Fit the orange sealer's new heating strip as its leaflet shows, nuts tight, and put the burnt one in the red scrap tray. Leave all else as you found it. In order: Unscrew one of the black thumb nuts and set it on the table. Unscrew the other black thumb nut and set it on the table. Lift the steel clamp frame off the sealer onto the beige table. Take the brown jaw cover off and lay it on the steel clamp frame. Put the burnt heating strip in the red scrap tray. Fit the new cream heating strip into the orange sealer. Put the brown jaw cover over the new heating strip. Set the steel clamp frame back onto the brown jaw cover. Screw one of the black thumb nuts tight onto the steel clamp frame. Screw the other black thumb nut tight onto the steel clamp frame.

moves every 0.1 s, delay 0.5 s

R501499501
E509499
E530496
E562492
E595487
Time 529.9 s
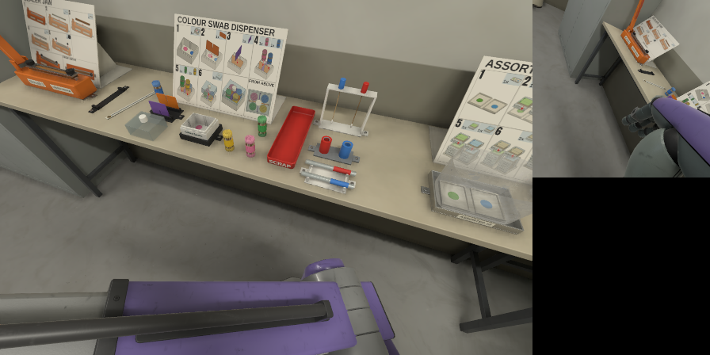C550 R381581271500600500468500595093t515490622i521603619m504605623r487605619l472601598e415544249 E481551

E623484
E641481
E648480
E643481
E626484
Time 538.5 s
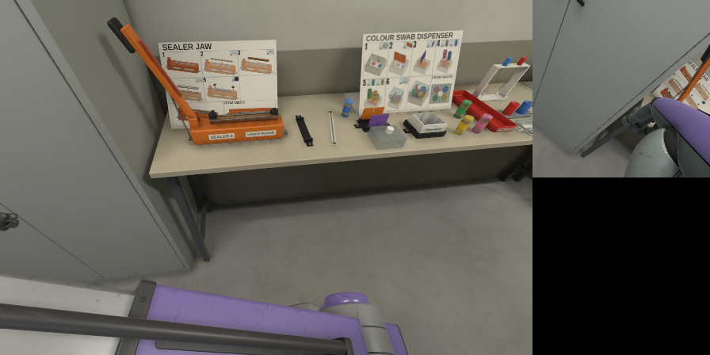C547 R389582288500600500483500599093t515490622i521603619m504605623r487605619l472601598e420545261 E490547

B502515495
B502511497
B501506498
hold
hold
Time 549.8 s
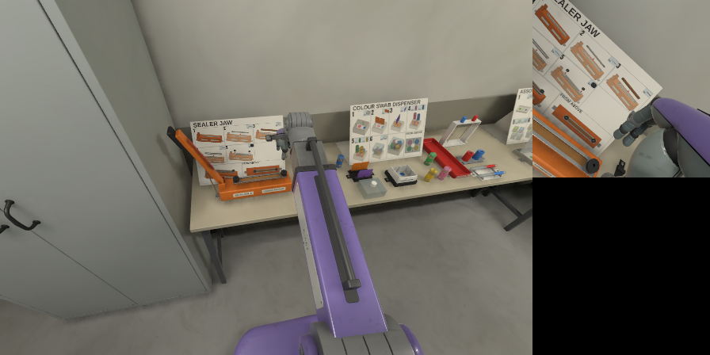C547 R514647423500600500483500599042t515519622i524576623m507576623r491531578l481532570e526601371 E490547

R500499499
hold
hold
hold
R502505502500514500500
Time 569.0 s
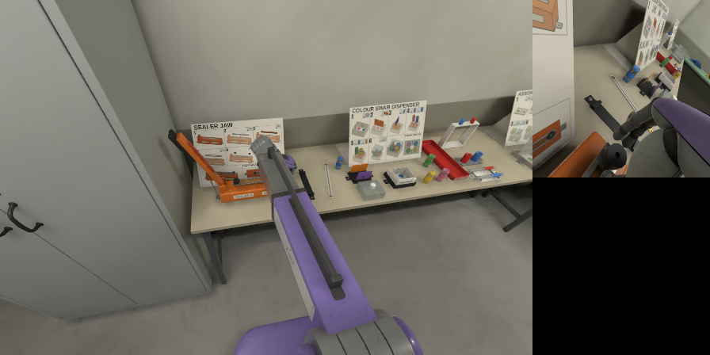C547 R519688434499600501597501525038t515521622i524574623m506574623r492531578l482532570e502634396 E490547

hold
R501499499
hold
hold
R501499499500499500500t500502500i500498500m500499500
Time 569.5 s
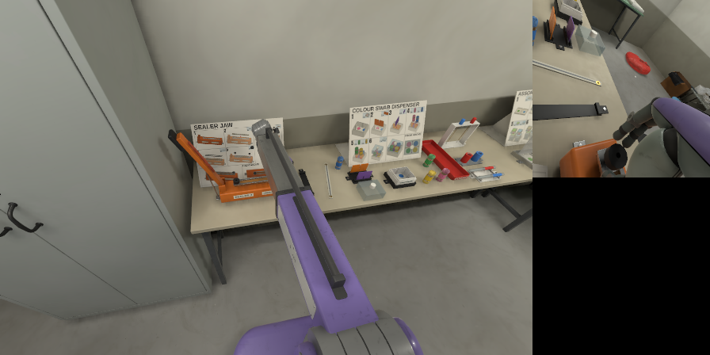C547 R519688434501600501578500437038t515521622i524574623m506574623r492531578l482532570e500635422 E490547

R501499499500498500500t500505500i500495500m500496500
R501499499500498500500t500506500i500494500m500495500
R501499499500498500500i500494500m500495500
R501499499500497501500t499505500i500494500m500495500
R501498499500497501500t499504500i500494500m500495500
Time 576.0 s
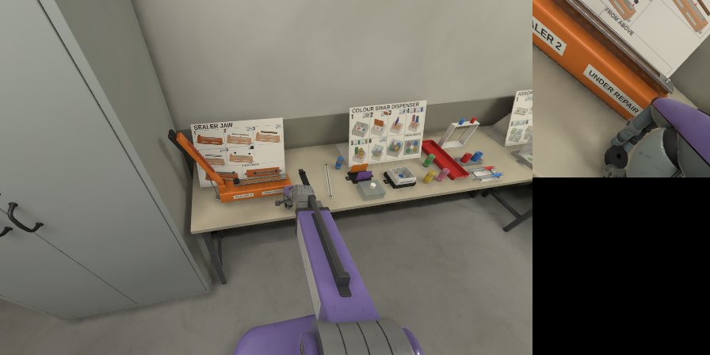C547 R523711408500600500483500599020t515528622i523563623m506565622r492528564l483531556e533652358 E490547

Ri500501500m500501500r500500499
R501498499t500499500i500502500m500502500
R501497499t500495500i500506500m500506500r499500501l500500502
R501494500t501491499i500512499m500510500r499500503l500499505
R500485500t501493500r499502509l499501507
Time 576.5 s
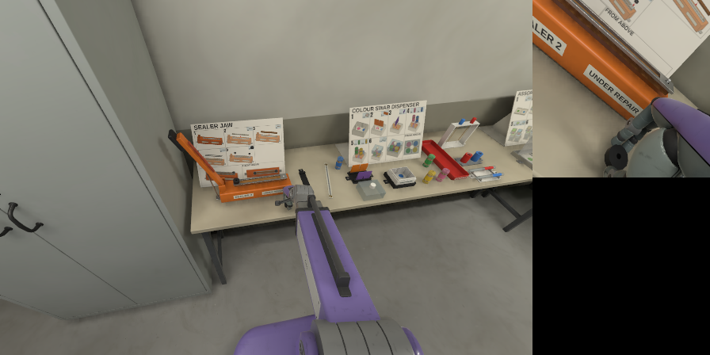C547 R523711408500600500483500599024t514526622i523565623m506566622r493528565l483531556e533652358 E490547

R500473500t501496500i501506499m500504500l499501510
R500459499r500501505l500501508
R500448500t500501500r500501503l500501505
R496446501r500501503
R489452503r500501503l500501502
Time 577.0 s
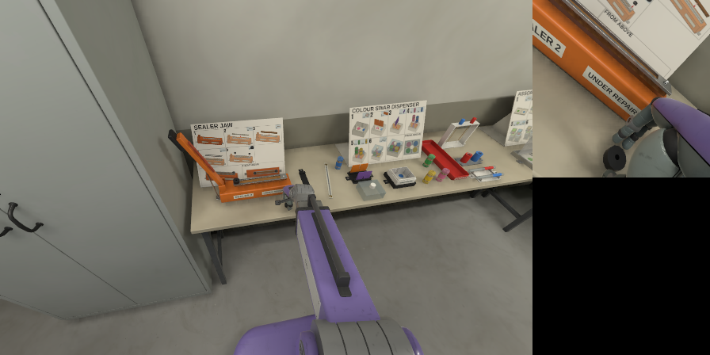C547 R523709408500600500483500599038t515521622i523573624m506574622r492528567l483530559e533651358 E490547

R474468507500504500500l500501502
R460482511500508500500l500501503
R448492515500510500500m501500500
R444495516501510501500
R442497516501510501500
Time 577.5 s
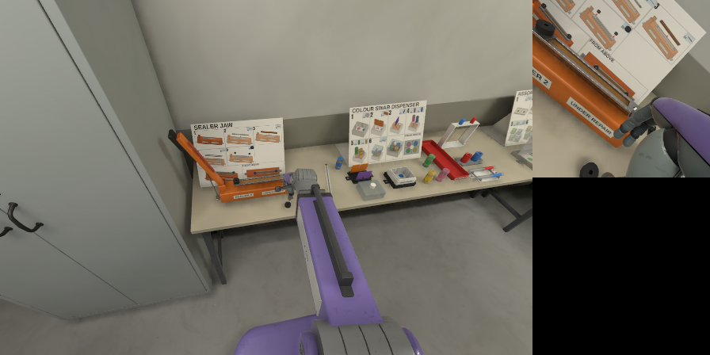C547 R522688408500600500483500599042t515519622i524576623m506576622r492531576l482532567e532636357 E490547

R441497516500510501500
R441496516500510500500
R443496516500510500500
R448497515500510501500
R456498512500508501500
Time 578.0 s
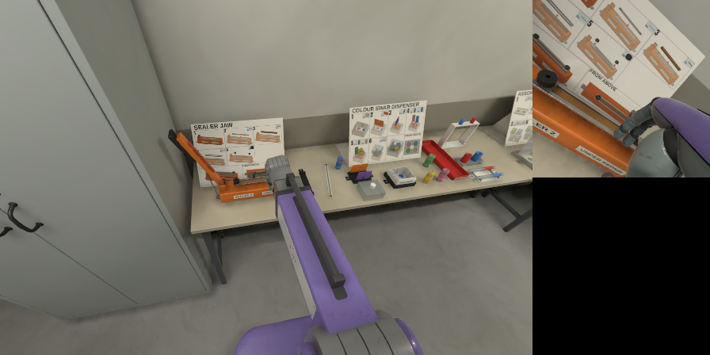C547 R500681415500600500496500600042t515519622i524576623m507576622r492531578l482532570e514628362 E490547

R470504508501505501500
R483509504501503500500
R493509502
hold
hold
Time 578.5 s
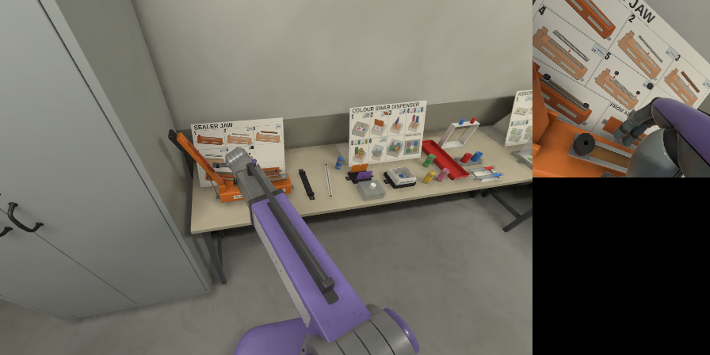C547 R473680422500600500513500599042t515519622i524576623m507576622r492531578l482532570e486628371 E490547

hold
hold
hold
hold
R502498499
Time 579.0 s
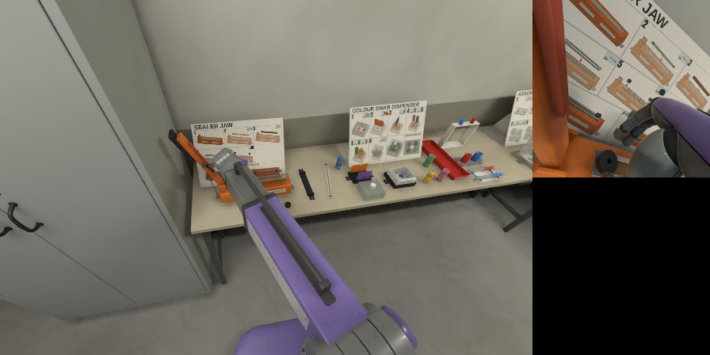C547 R466683424500600500517500599042t515519622i524576623m507576622r492531578l482532570e477630374 E490547

hold
R502499500
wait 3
R501505499t500503500i500497500m500497500
R501511499i500499500m500499500
R501514499t500509498i499496500m499496499r500500498l501499499
R501511499500500501500t500501500i500499500m500499500r499500500l500500501
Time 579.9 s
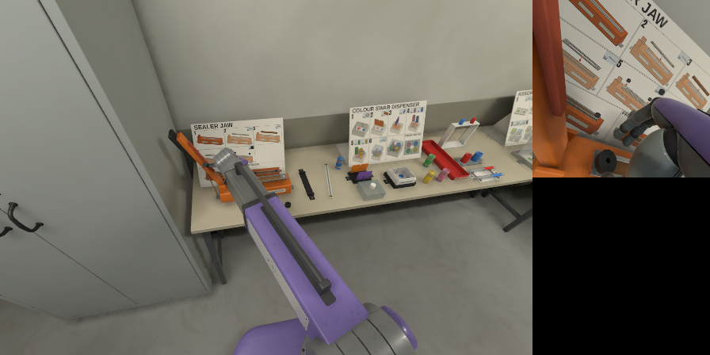C547 R466683424500600500517500599042t515519622i524576623m507576622r492531578l482532570e477630374 E490547

R501507499t500502499m500499500l500500501
Rt500508499i500496500m500496500r500499497l501500499
Rt500499500i500501500m500501500r501500500l500500501
Rt500506499i500497500m500497500r500500498l501500499
Rt500495501i500501500m500502501r500501501l500501502
hold
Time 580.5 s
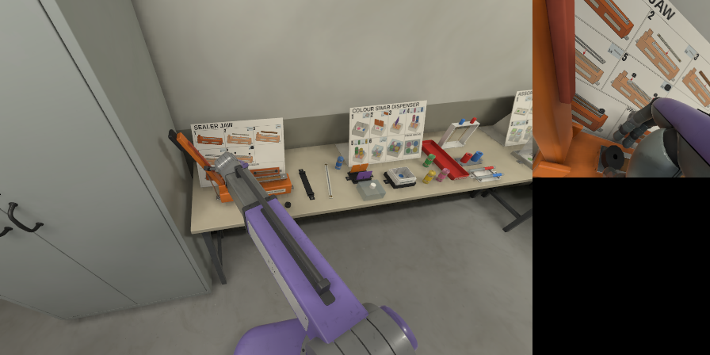C547 R466688424500600500517500599033t515525621i523573623m506573622r492531577l482532569e477634374 E490547

Rt500495501r500500501
hold
Rt500499500
Rt500504500i500498500m500496500
R502499500500499500500t500505500i500497500m500495500
R502499500500498500500t500505500i500497500m500494500
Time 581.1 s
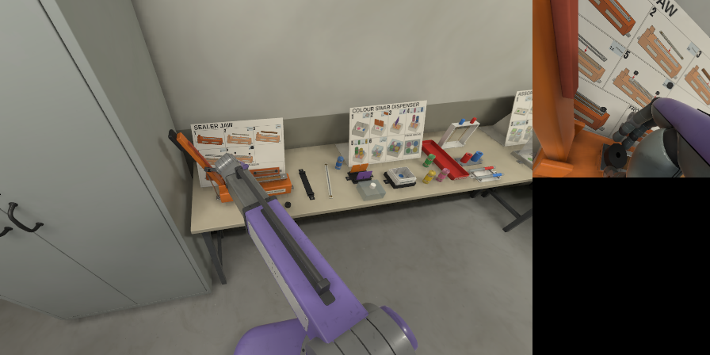C547 R466689424500600500517500599032t515524622i524572623m506572623r491532578l482532570e477635374 E490547

R501499499500497500500t500504500i500497500m500494500
R501499499500497500500t500499500i500497500m500495500
R501499500500497500500i500497500m500494500
R501499500500497500500i500497500m500500499
R501499499500496500500i500496500
R501499499500494500500m500501499
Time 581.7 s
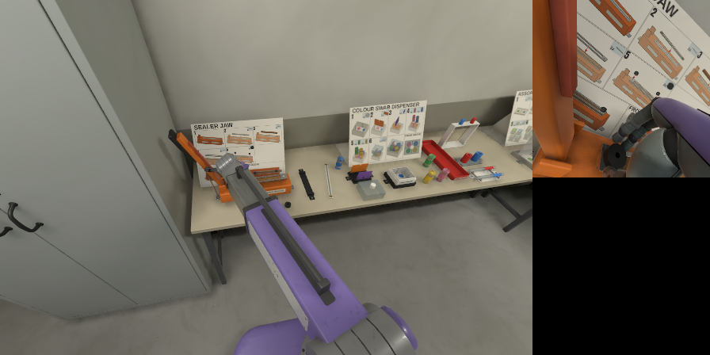C547 R466689424500600500516500599027t515526622i524569623m506567623r491531579l482533571e478635374 E490547

R501499499500490500500t500501500i500499500m500499500
R501499499500484500500t500510497i499496499m500494498r500499498l501500499
R502499499500477501500t501519494i499492498m499490497r500499496l501499496
R501499499500467501500t501517495l502499496
R501498499500455501500t501517495r500499496l502499496
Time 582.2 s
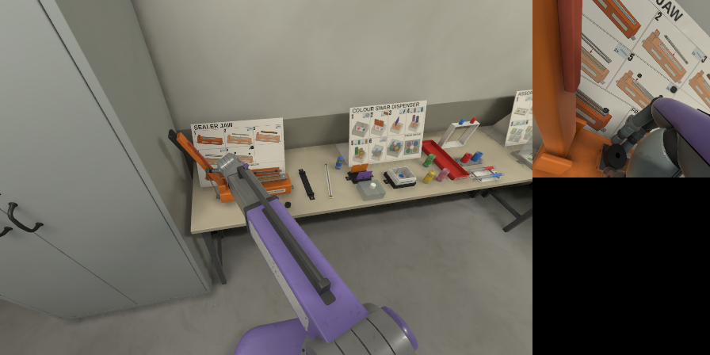C547 R466689424500600500510500600026t515525622i524566623m506566623r491531579l482533571e479635374 E490547

R501498499500446500500t501518494i498490498m500490496r500499496l502500496
R501498500500441500500t501520493i498489497m500488495r500499496l501499496
R501499500500438501500t501521492i498488497r500499496l501499496
R501499499499438501500r500499496l501499496
R502498499499437501500r500499496l501500496
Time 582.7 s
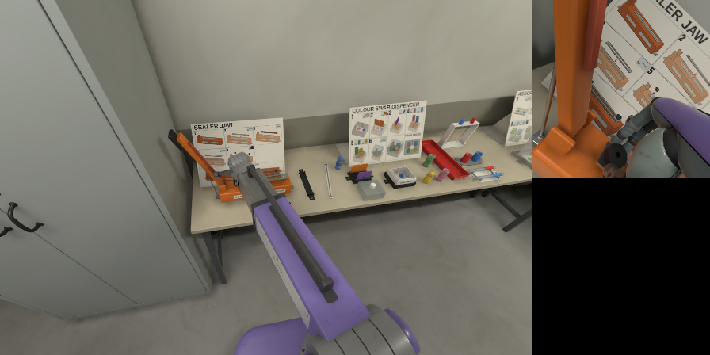C547 R466689424500600500472500596021t516528621i524565623m505564623r492531575l483532567e486635375 E490547

R502498500499437501500r500499496
R501498500499436501500r500499496l500500498
R501498499499437500500r500500496l500500498
R501498499499437499500
R502498500499438499500
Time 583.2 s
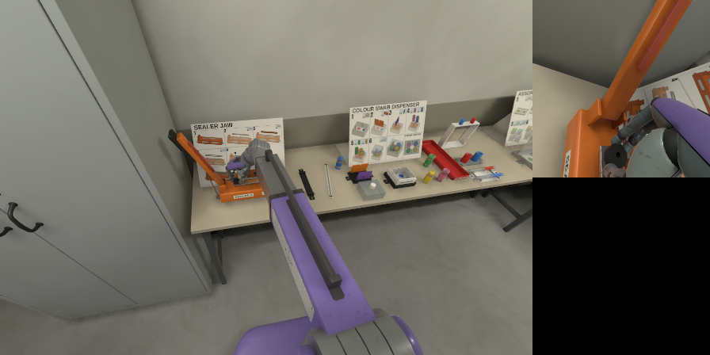C547 R466689424501600500404501529021t516529621i523565623m505564623r492529570l484530561e500635393 E490547

R502498500499446499500r500500497
R502498500499468499500
R502498499499487499500
hold
hold
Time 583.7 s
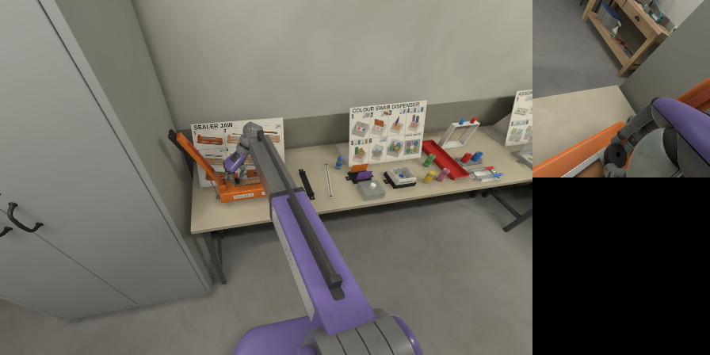C547 R466689424500600501428501431020t516529621i523565623m505564623r492528566l484531557e493635419 E490547

R502498499500502499500t500514496i499491498m500491497
R502498499500505499500t500506498i500496499m500496498r500500499
R502498500500510500500t501500500i500501500m500501500r500500501
R502498500500517500500t501500500r499500500
R501498499500532500500t501499500r500500499
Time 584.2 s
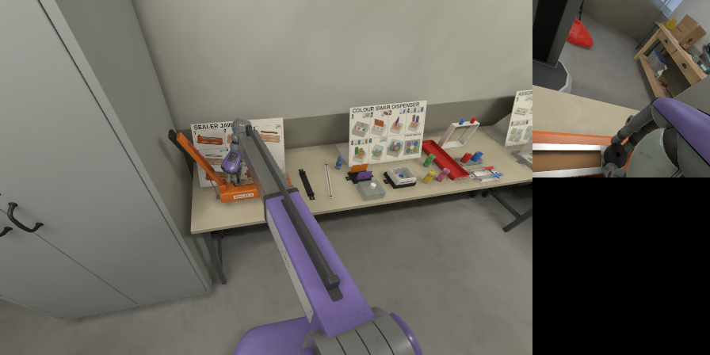C547 R466689424500600500460500408020t516529621i523565623m505564623r492528565l484531556e482636427 E490547

R501498499500547500500i500501500m500500499r500500499
R501499499500556500500t500498500i500502500m500501500
R501499499500558500500t500494500i499506500m500507500r500500502l500500502
R501498499501558501500t500494500i500506500m501509500r500500503l499500508
R501498499501557501500m501506500r499502507l499500507
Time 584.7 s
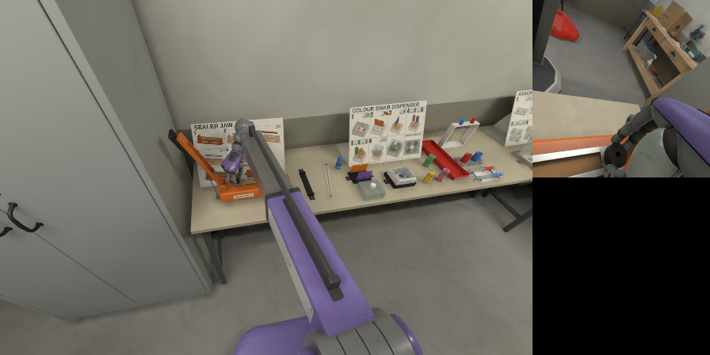C547 R466688424500600500445500417024t515528622i524567623m505567623r492528566l484531556e485635426 E490547

R502498499501558500500r499502506l499501510
R501499499501558500500r499501505
R501499498502557500500r500501503l500501505
R501499499502557500500r500501503
R505498501501557500500l500501502
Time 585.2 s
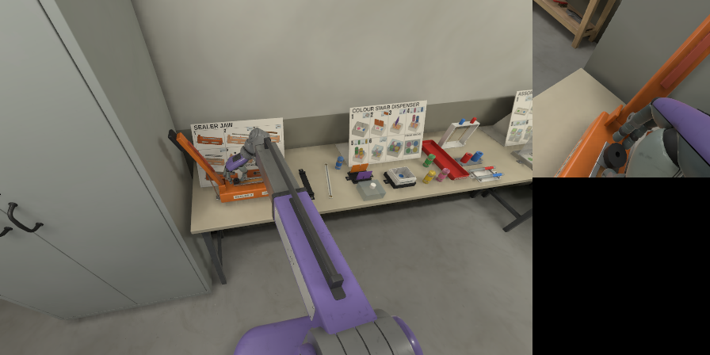C547 R466688424501600499400501493036t515522622i523573623m506574623r492528568l483530560e499635409 E490547

R509498503501557500500r500501502l500501502
R514498496501558500500l500501502
R515498488502555499500
R508498484502537499500
R499498486501513499500
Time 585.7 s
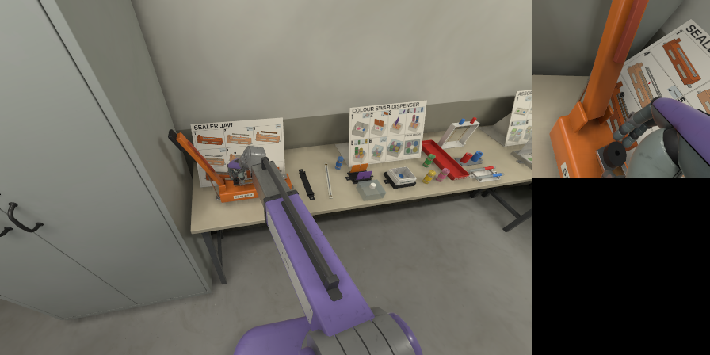C547 R467689424500600499437501578038t515521622i524574623m506574623r492531576l482531568e497635384 E490547

R494500492500482499500
R494500499500457499500
R494500501500444500500i501494500
R495499499500440500500i501489500
R497499495500438500500i501486500
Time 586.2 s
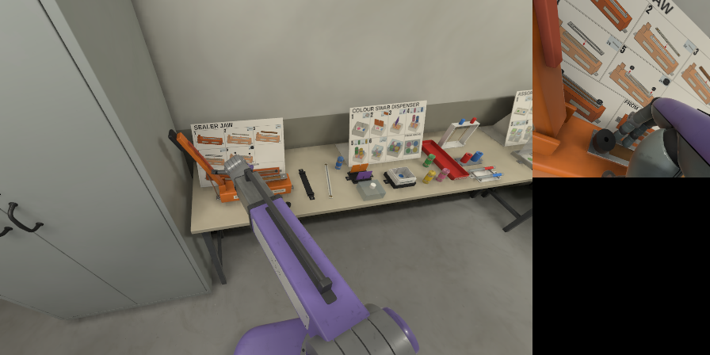C547 R471688421499600500512500599039t515521622i524574623m506574623r492531578l482532570e484634371 E490547

R500499491500436501500i500485499m501496499
R498499490500449502500i499486498m501491498
R493499494500473502500i499491498m501487498
R489499503499506501500i500502500m501487498
R490500514499537500500i500506501m501490498
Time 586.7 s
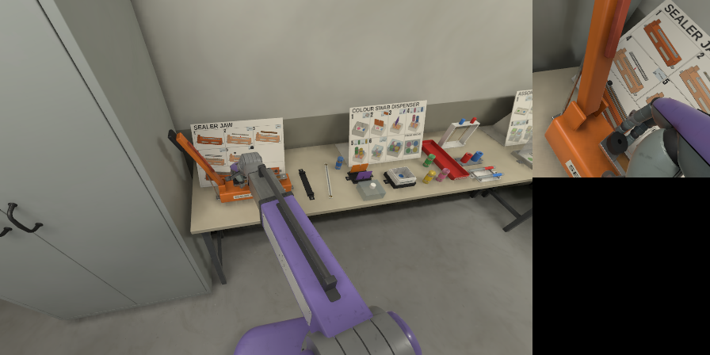C547 R469688421501600499442501582046t515521622i524582623m505580624r492531578l482532570e494634375 E490547

R499499519500556500500
R511498517501561500500m500497499
R518498508501562500500i500502500m499500500
R520498495501561500500m499504501
R515498486502552499500m499505501
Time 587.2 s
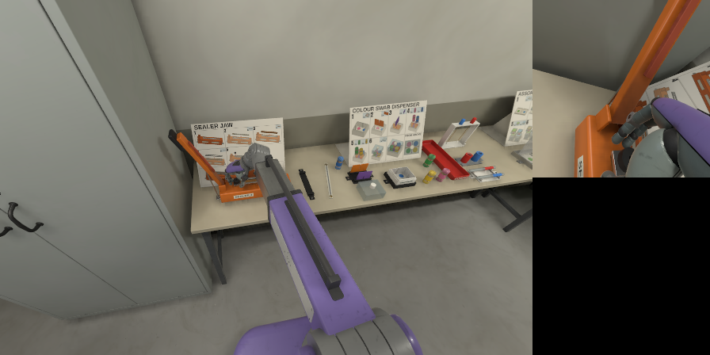C547 R465688420500600499413500550035t515521622i524569622m507572622r492531578l482532570e500635386 E490547

R506498483502531499500m500505501
R497498487501504499500
R494499495500474499500
R494499500499453499500i500497500
R495499500500442500500i501492500
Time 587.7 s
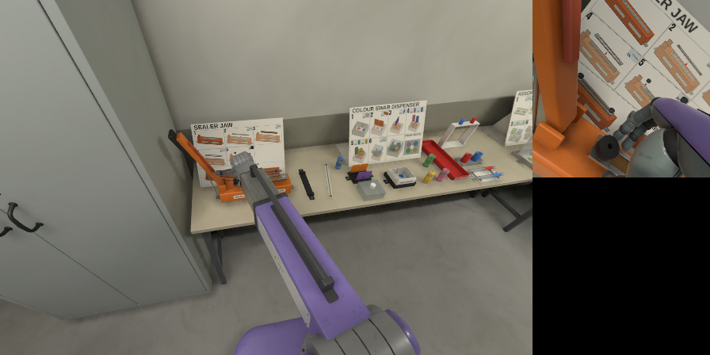C547 R471688423499600499494501600036t515521622i524574623m506570622r492531578l482532570e488635375 E490547

R496499498500439501500i501488500
R498499494500438501500i501485500
R499499491500438501500i500484500m501494500
R496499491500455501500i499486499m501489499
R491499496500481501500i499496499m501486498
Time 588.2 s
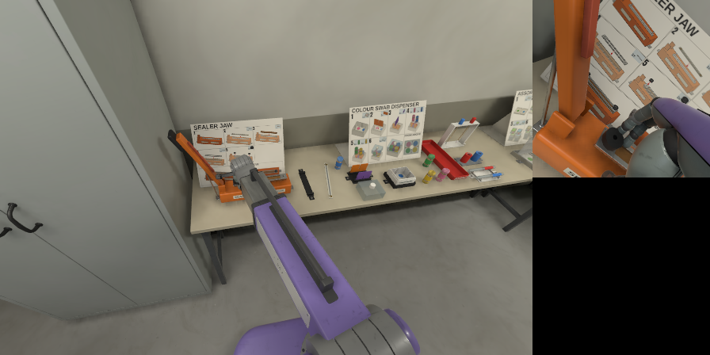C547 R469688420501600499472501596043t515521622i523584623m506574623r492531578l482532570e488634371 E490547

R489499506499516501500i500504500m501488498
R492499517499544500500i500507500m500493498
R503499519500559500500i500506501m500499500
R514498516501562500500
R520498503502561500500m500504501
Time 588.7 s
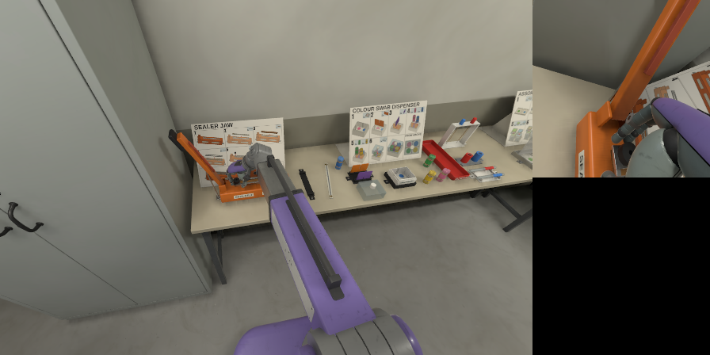C547 R467688419501600500409500540037t515521622i524567623m506578624r492531578l482532570e501634386 E490547

R519498491502560500500
R512498485502545500500m500503500
R503497485501524499500
R496498490500494499500
R494499496500466499500
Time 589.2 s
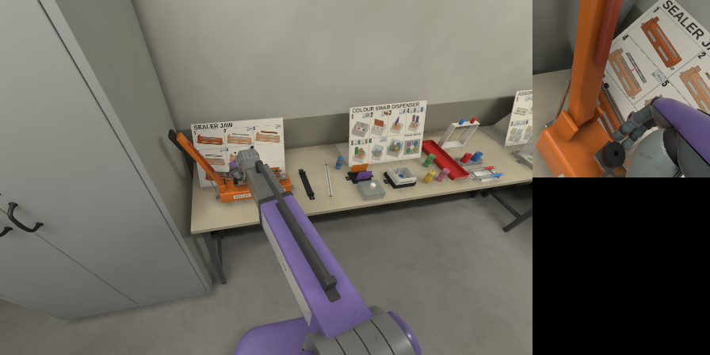C547 R468688425500600498463502593037t515521622i524574623m507570622r492531578l482532570e492634380 E490547

R495500500500448500500i501496499
R495499500500442500500i501491499
R496499497500439501500i501486499
R499499493500437501500i500484500
R500499490500442502500i500485499m501493499
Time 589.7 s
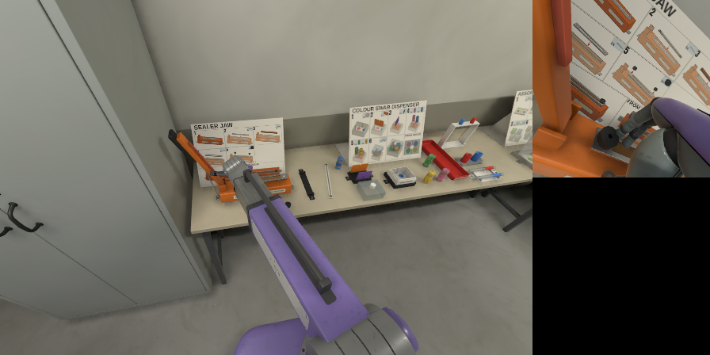C547 R470688420500600499502501600041t515521622i523580623m507574623r492531578l482532570e484634370 E490547

R495498492500463502500i499489499m501488499
R490499499500491501500i500499500m500486498
R490499510499525500500i500505501m500489498
R494500517499549500500i500506501
R501499514500559500500i500505500
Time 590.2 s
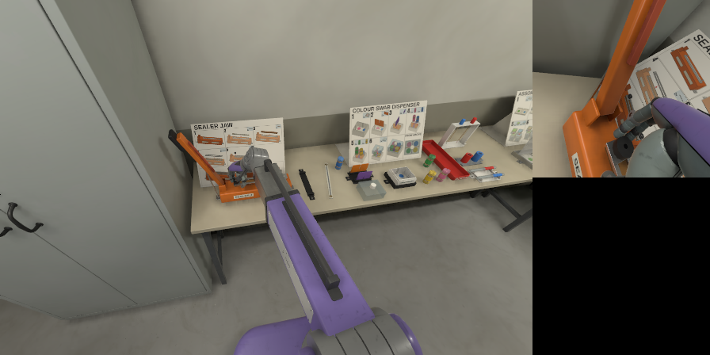C547 R468688419501600500419501558043t515521622i524574623m506584624r492531578l482532570e499634381 E490547

R507498508502557500500i500502500
R507497504502538500500m500503501
Rm500505501
R502498500501504500500
hold
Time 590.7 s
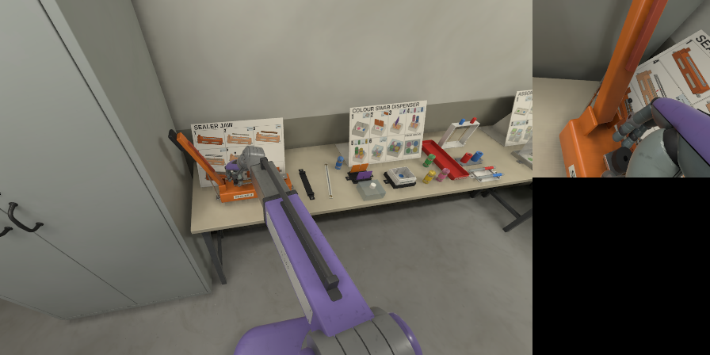C547 R465688423501600498432502574035t515521622i524572623m507570622r492531578l482532570e496634383 E490547

hold
hold
R513500497500514500500
R522500494500525500500
R517499489500522500500
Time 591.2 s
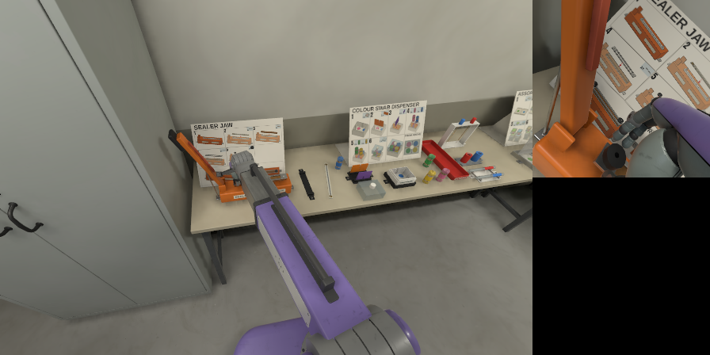C547 R466688424500600500470500595038t515521622i524574623m507573623r492531578l482532570e488634376 E490547

R504498488500508500500
R495499491500485500500
R493499496500466500500
R492499498500455500500i501494500
R492499496500452500500i501489500
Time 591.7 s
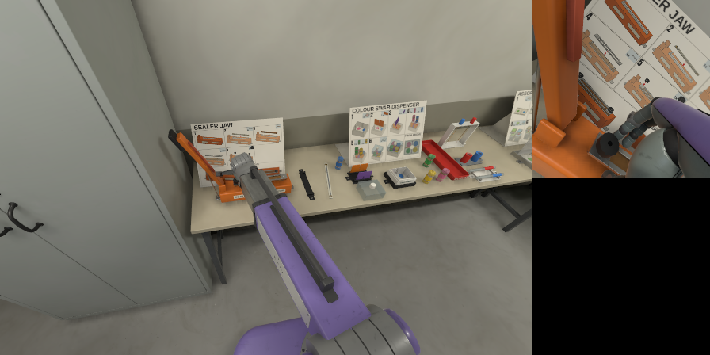C547 R471688423500600500490500599038t515521622i524574623m507574623r492531578l482532570e488634374 E490547

R494499492500452501500i500486500
R495499489500455501500i499485499
R493499492500469501500i499488499m501489499
R490499498499488501500i500497499m500487498
R491499509499514500500i500504500m500489498
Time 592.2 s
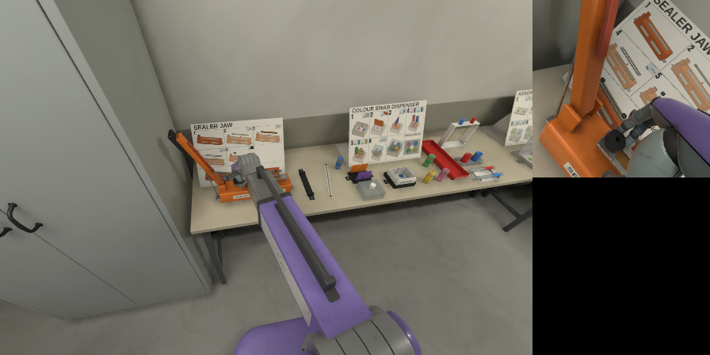C547 R469688421501600500453500588044t515521622i524584623m506577623r492531578l482532570e493634373 E490547

R496499518499533500500i500506501m500495499
R507499519500544500500m500499500
R517498515501546500500m500502500
R522498503502547500500m500503501
R520498492502544500500m500503501
